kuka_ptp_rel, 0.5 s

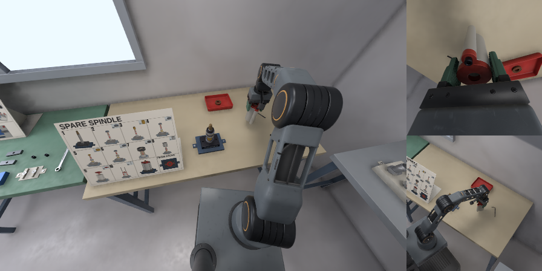R joints 5 30 83 0 67 -9, 570 -47 142, 0 0 -100, -6 100 0, 56. Torso joints 465. Base. Head 5 54. Camera 13 173 633, 58 5 -81, 9 -100 0

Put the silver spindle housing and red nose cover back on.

PTP_REL {A1 -10.76, A2 -14.04, A3 10.83, A4 -0.13, A5 2.90, A6 -30.44}
GRIP(44.9)
